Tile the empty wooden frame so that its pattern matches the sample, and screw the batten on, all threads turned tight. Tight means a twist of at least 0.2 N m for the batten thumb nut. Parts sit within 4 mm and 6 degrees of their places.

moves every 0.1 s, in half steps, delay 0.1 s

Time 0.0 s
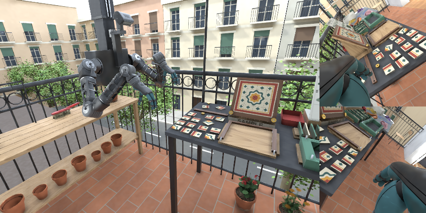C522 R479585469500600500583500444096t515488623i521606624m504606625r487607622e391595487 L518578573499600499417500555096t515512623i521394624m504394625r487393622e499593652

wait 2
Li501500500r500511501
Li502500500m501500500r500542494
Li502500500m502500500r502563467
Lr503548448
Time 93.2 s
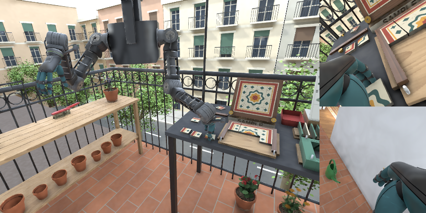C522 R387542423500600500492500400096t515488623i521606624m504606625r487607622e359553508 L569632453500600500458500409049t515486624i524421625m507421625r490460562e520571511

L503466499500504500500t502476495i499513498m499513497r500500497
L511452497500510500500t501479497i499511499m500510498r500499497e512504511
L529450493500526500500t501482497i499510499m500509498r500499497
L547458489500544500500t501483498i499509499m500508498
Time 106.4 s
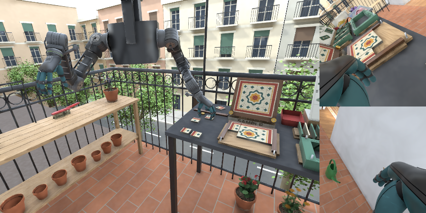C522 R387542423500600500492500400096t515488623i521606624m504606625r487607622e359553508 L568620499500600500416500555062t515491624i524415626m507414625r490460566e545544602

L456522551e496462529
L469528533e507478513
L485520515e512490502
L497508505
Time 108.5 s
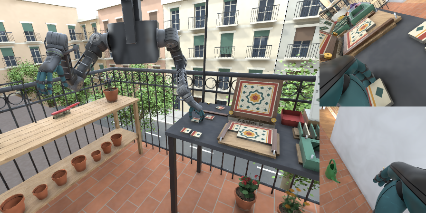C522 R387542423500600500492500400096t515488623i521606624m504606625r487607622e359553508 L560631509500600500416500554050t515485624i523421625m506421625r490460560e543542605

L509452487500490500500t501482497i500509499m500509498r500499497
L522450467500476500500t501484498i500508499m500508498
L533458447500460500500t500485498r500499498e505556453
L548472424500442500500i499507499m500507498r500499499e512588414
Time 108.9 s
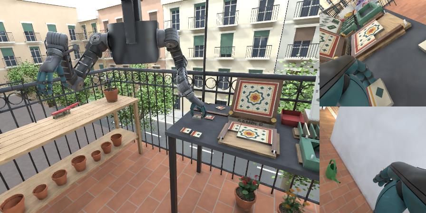C522 R387542423500600500492500400096t515488623i521606624m504606625r487607622e359553508 L564622503500600500408500540050t515486624i524421625m506421625r490459557e544546601

L563482409500430500500t501484498i499507499r500499499e497610380
L564490403500426500500t501482498i499508499m500508499r500498499e478614356
L561496403500426500500t501481497e462602339
L564500403501424498500i499509499m499509498
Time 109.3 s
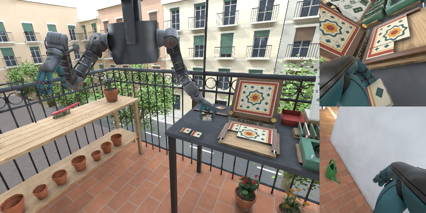C522 R387542423500600500492500400096t515488623i521606624m504606625r487607622e359553508 L578620482499600499401499484050t514486624i524421625m507421625r490457556e541568574

L565500401501424498500
L566500399501424498500
L564500403500424500500
L556500412500432500500
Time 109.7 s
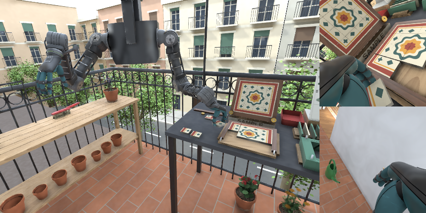C522 R387542423500600500492500400096t515488623i521606624m504606625r487607622e359553508 L590620464499600500420499440050t514486624i523421625m506421625r490456555e539575535

L549500426501442498500
L536504447501458498500
L523508465498472499500
L510508485498486499500
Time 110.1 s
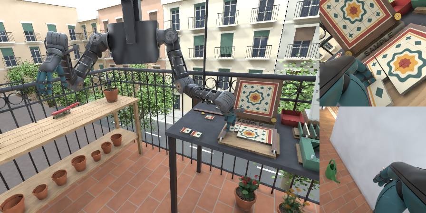C522 R387542423500600500492500400096t515488623i521606624m504606625r487607622e359553508 L597621452499600500445500417050t514486624i523421625m506421625r490456555e541569512

hold
L500500500
hold
L501500498502502501500
L504512497509504512500
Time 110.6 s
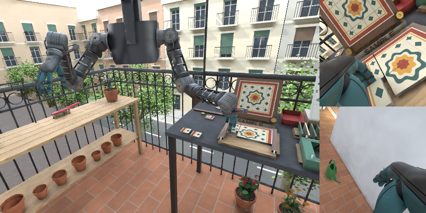C522 R387542423500600500492500400096t515488623i521606624m504606625r487607622e359553508 L598621451500600500445500416050t514486624i523421625m506421625r490456555e541568511

L510524494517504523500
L511526492517502523500
L507520495510502515500
L505514496505502507500
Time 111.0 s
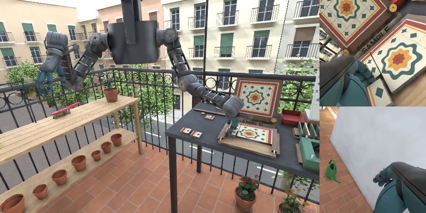C522 R387542423500600500492500400096t515488623i521606624m504606625r487607622e359553508 L599626451487599510443501418050t514486624i523421625m506421625r490456555e546563503

L507506495500500500500
L504504497491500486500
L496508503484500475500
L494512506484500475500
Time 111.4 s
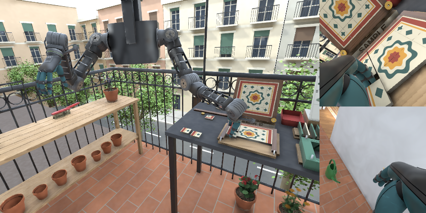C522 R387542423500600500492500400096t515488623i521606624m504606625r487607622e359553508 L599628450491599508443501418050t514486624i523421625m505421625r490456555e544565505

L496508503490500485500t502485498i500507499m501507498
L497502501498500492500t500494500i500503500m500503500
L496500500506500494500t500501500i500499500m499499500
L494494499518500487500t500503500i500497500m499497500
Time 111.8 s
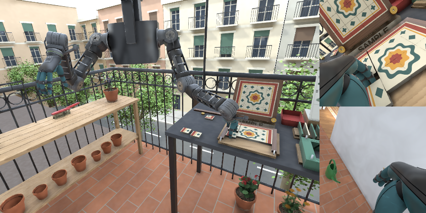C522 R387542423500600500492500400096t515488623i521606624m504606625r487607622e359553508 L599629451501600502444502417051t514487624i523420625m506420625r490456555e542567508

L492490498531498480500t500505500i499495500m500496500
L501492510525498484500t500506500i500495500m500495500r500502504
L515496526t500505500i500497500m501497500r500501505
L521500536t501503500i501499500r500501505
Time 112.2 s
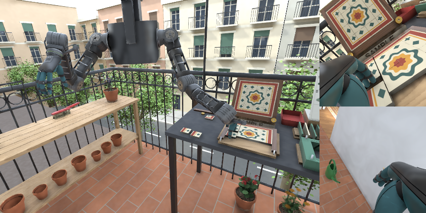C522 R387542422500600500492500400096t515488623i521606624m504606625r487607622e359553508 L599627452511598517445520419063t514493624i523415625m505415625r490458558e543565505

L516502529t501500500r500501505
L509502514t501498500r500501505
Lr500501504
Lt501496500
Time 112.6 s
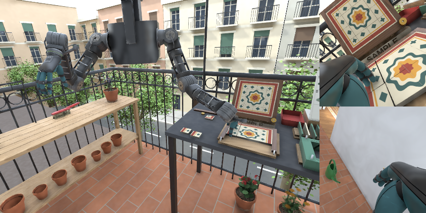C522 R387542423500600500492500400096t515488623i521606624m504606625r487607622e359553508 L602627456511598517445520419065t515495624i524415626m506415625r490459564e544566508

hold
Lt501495500
L496498498
L492490493t501494501
L489476503500502500500e502508517
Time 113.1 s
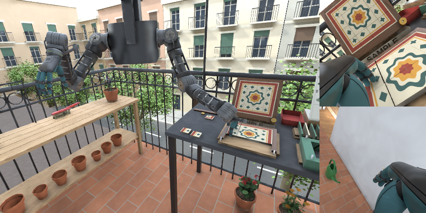C522 R387542423500600500492500400096t515488623i521606624m504606625r487607622e359553508 L602627456511598517445521419064t516493624i524415626m506415625r490459566e544566508

L487462520497504501500t499496500e497520544
L477468560493508505500t499500500e478538583
L464482592488512509500t499502500e462544621
L458496620487516511500e461540649
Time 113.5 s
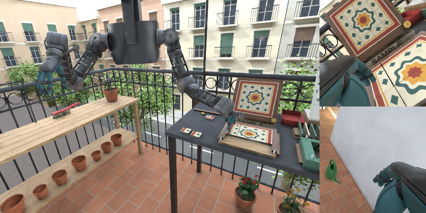C522 R387542423500600500492500400096t515488623i521606624m504606625r487607622e359553508 L598620463510599513442516420060t515489625i524415626m506415625r490459566e540573524

L463498632487518511500t500502500e461524661
L475500639487518511500e460506663
L484500639487518511500e460488658
L496500639493520510500e465474649
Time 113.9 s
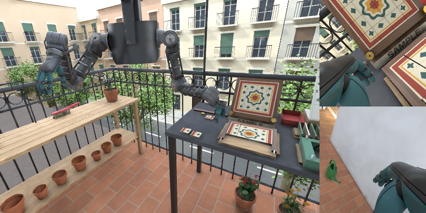C522 R387542423500600500492500400096t515488623i521606624m504606625r487607622e359553508 L591620490503600502431503427062t515491625i524415626m506415625r490459566e531575557

L508498636498520504500e474458641
L525498634500520500500e501438641
L535500633500520500500e508426634
L549500629500520500500e503424613
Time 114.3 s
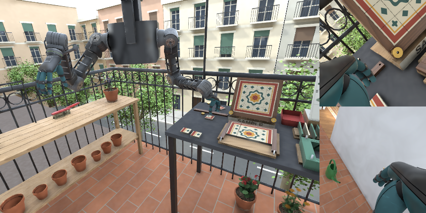C522 R387542423500600500492500400096t515488623i521606624m504606625r487607622e359553508 L593620518500600500421500438062t515491625i524415626m506415625r490459566e530563586

L559500623500520500500e494426592
L569500617500518500500e500430575
L578500612500518500500e508434561
L578502596500516500500e517446543
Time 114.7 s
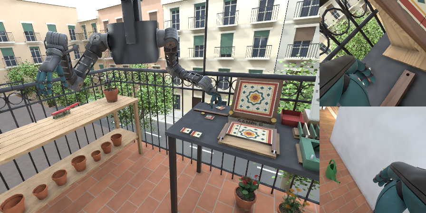C522 R387542423500600500492500400096t515488623i521606624m504606625r487607622e359553508 L608620546500600500413499451062t515491625i524415626m506415625r490459566e530549603

L569508578501514498500e522460528
L551520553501510498500
L536528535500506500500
L518522517
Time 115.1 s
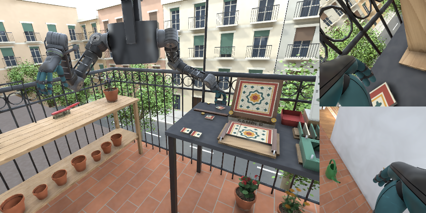C522 R387542423500600500492500400096t515488623i521606624m504606625r487607622e359553508 L619623558500600500410500457062t515491625i524415626m506415625r490459566e534543606

hold
hold
hold
L499526497501498498500
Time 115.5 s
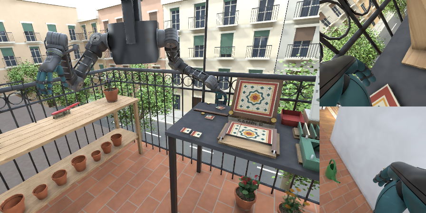C522 R387542423500600500492500400096t515488623i521606624m504606625r487607622e359553508 L621625560500600500409500458062t515491625i524415626m506415625r490459566e534543606

L501550494501496498500t500501500
L501548494t500496500i500502500m500503500
L501526498t500497500i500504500m500505500
Lt500496500i500505500m500505500
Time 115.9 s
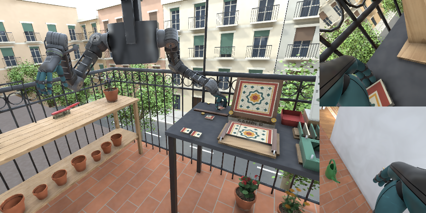C522 R387542423500600500492500400096t515488623i521606624m504606625r487607622e359553508 L621632559500600500410500456058t515490625i524417626m506417625r490459566e534548602

L499504502t500496500i500505500m500505500
Lt500496500i500505500m500505500
Lm500501500
Lt500499500i500501500m500501500
Lt501486498i499506499m500506498r500500499
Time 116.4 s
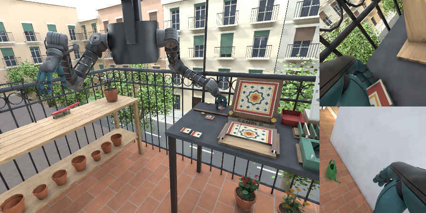C522 R387542423500600500492500400096t515488623i521606624m504606625r487607622e359553508 L621632559500600500410500456052t515490624i524422625m506422625r490459566e534548602

Lt502472496i499512498m500513497r500500497
L497502501t502465493i499516497m500516496
L499494502t502470494i499514497m499514496r500500497
L499484502t502471494m499514496r500500497
L496466495t502475496i499513498m499513497e500484513
